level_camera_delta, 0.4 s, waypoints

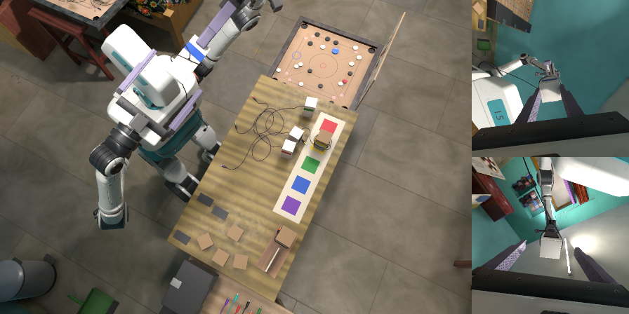R -187 642 427, 63 -18 76, -69 -58 44, 127. L -127 627 501, -63 19 -75, 32 -82 -47, 48. Base. Camera 1416, -7 95 32, 100 7 0

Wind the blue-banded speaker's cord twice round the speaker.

R500500500498501498500 L500499500501500503490 B500500500
